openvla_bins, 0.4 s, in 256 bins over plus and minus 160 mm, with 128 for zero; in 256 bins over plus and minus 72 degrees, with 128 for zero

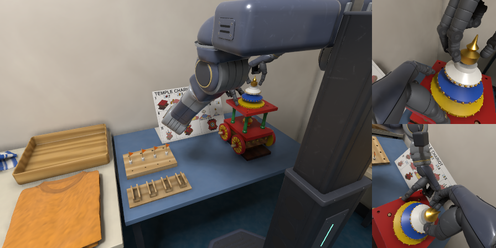R 326 -202 952, 3 87 49, -78 -29 55, 39, tips 15 20 125, 24 74 126, 6 74 126, -10 40 62, -21 39 57. L 277 -129 1024, 61 78 16, -45 51 -73, 96, tips 15 13 122, 24 -102 126, 6 -107 125, -10 -40 66, -22 -39 60. Base. Camera 625, -2 -87 -49

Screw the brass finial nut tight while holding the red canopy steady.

129 128 129 127 71 96 105 128 128 128 128 128 128 128 128 128 128 128 130 128 128 129 128 128 128 128 128 128 229 132 129 128 128 128 128 128 128 128 128 128 128 128 128 128 128 128 128
